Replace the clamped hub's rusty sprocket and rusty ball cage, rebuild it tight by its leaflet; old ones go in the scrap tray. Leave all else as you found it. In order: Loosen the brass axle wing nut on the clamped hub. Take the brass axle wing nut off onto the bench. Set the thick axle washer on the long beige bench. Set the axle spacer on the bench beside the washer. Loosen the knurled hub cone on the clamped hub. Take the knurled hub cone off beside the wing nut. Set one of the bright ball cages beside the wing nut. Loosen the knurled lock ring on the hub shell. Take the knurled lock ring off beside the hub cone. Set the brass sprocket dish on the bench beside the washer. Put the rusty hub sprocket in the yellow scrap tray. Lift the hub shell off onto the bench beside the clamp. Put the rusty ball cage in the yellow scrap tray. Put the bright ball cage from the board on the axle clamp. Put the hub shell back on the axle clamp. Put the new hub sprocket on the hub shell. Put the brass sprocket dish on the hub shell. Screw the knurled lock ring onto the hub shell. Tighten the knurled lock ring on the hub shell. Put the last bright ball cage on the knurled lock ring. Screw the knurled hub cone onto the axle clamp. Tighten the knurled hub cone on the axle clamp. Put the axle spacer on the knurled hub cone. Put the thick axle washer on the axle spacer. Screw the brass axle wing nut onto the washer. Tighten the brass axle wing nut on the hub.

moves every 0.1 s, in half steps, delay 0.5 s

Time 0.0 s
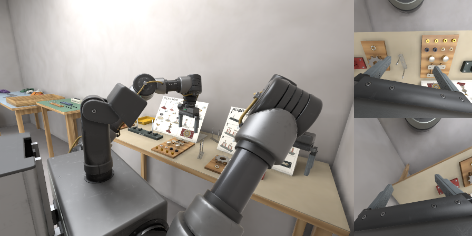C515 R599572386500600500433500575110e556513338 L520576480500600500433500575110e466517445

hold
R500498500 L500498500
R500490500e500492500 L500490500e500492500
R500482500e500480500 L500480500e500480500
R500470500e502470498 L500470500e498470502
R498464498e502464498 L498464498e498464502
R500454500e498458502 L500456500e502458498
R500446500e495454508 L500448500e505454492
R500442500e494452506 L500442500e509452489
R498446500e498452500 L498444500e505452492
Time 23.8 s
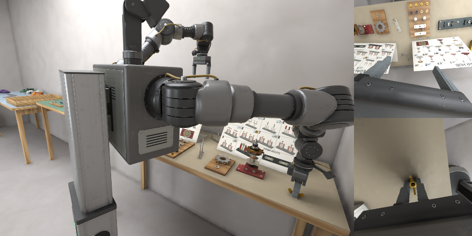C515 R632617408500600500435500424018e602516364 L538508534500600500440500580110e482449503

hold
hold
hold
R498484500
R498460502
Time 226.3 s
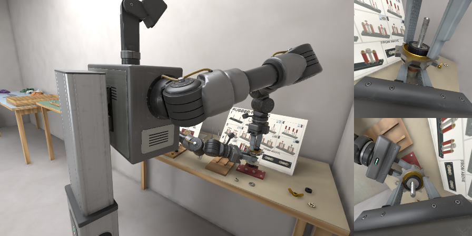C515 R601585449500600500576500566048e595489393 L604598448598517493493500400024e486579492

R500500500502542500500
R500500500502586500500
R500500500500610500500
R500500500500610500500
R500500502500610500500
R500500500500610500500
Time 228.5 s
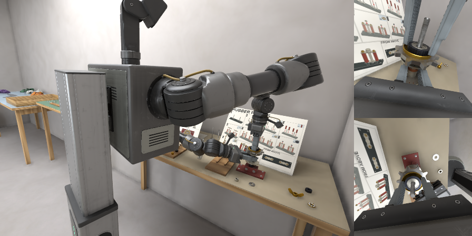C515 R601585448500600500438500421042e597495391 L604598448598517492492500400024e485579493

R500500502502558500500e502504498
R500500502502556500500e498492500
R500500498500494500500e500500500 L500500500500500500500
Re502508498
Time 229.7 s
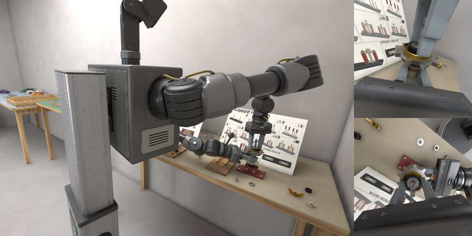C515 R601585449500600500402500483041e597496391 L604598448598517492492500400024e486578493

hold
R500500500500504500500
hold
hold
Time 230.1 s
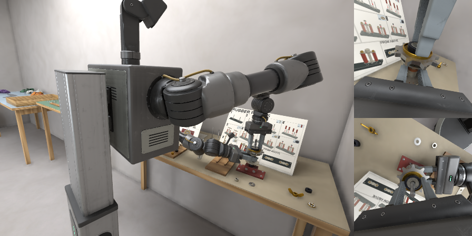C515 R601585449500600500400500495041e596494392 L604598448598517491491500400024e485578493

R500500500500502500511 L500500500500498500526
hold
hold
hold
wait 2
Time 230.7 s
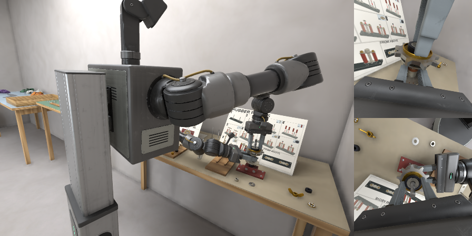C515 R601585449500600500400500501041e597494392 L604598448598517491491500400024e485578493

R498486500 L490498501
R498464500 L472494502
R500438498e489450493 L456492504
R502418496e481430490 L445490506
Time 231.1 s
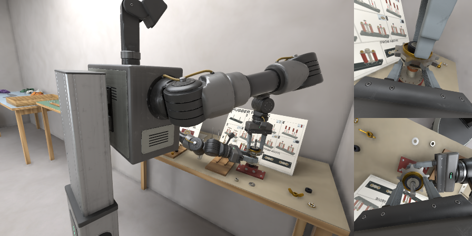C515 R601585449500600500400500501052e597494392 L604598448598517491491500400050e485578493

R514428479500500500484e488440475 L441488505
R530464452e504474454 L441486505
R550508428e517502437 L446486504
R561544417 L450488502
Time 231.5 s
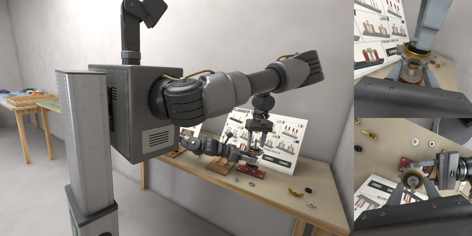C515 R601581448500600500400500501052e596492391 L601597448598517492492500400050e484579494

R561564415 L454484520500496504500
R559572414 L459476555501488512500
R559572414 L461466591500480520500
R559572412 L457460615500474528500
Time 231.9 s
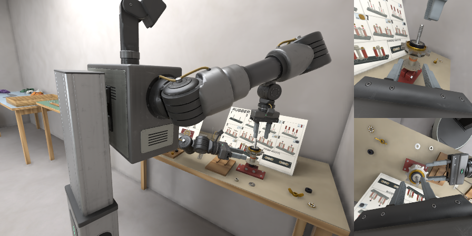C515 R605569443500600500400500501036e595482386 L589594450598517492492500400050e477581501

R555566418e515552441 L459460615498474528500
R548556430 L464464599498478526500
R541548441e507544460 L467470584498480522500
R541546443e505544464 L470474574498482520500
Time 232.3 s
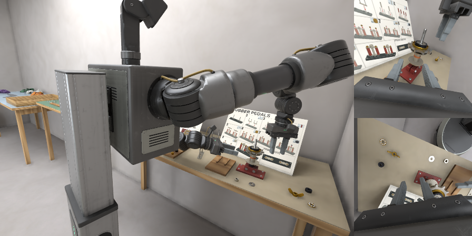C515 R617582425500600500400500501036e599489373 L580591456597522497497500400050e471582508

R545554433 L475476564497486516500
R548556432 L480482551497488512500
R541548441e502538472 L488494529499494508500
R527530464e502530480
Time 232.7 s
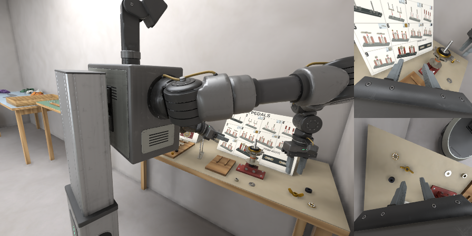C515 R628595410499600500400499501036e603499361 L572583477591540512513500401050e464575520

R511514483
hold
hold
hold
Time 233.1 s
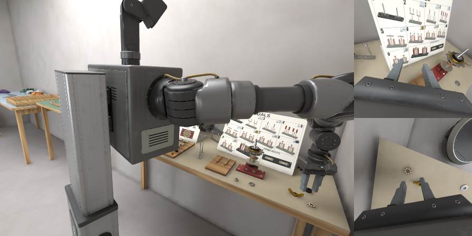C515 R637605397499600500400499501036e603507355 L567579489585548519523499403050e461581516

hold
hold
hold
hold
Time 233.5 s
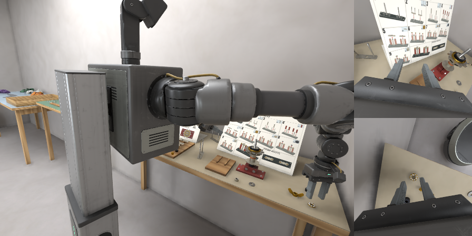C515 R639608394500600500400500501036e604511352 L567579490585549520523500403050e462582514

R498516500
R498536500
R498546500
R498542502
R498524502
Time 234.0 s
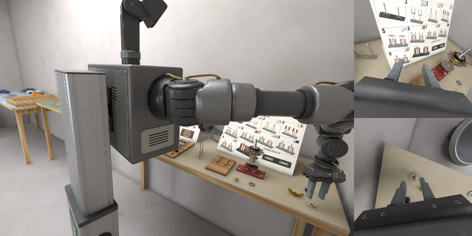C515 R639608394500600500400500502036e604511352 L567579490585549520523500403050e462582514

R498508500
hold
R500500500500500500477
hold
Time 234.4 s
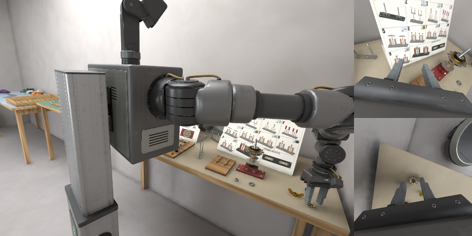C515 R639616394500600500400500502036e604516354 L567579490585549520523500403050e462582514

hold
hold
hold
hold
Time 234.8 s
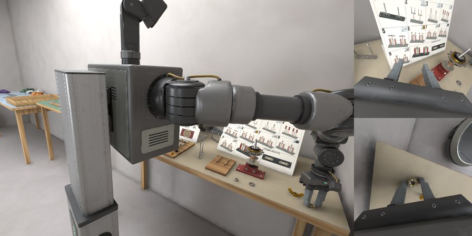C515 R639617394500600500400500502036e604517354 L567579490585549519522500403050e462582514

hold
hold
R498478502
R496454504500496500500
R486430519500482498500
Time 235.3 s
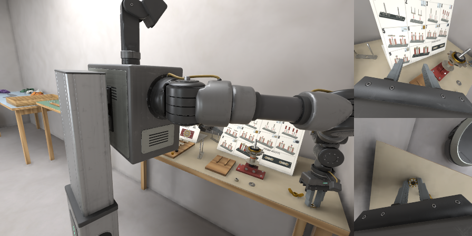C515 R639617394500600500400500502024e604517354 L567579490585549519522500403050e462582514

R475424534500466500500
R461426557500446500500
R448432574500428502500e497444538
R439434587500416500500
R439432589500416500500
R439432589500416500500
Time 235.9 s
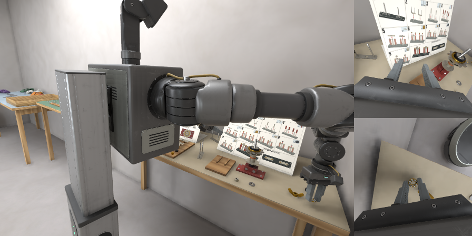C515 R638609395500600500400500497024e604512352 L567579490585549519522500403050e462582514

R439432587498414502500
R439432585498414502500
R437432587500416500500e476442570
R439434587500416500500
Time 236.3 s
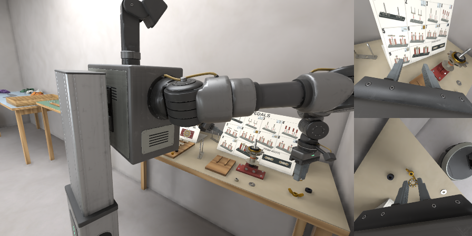C515 R627594411501600500416501446024e603499361 L567579490585549520523500403050e462583514

R441436584500418500500
R448446574500428502500
R457462561500440502500
R473496540500462500500
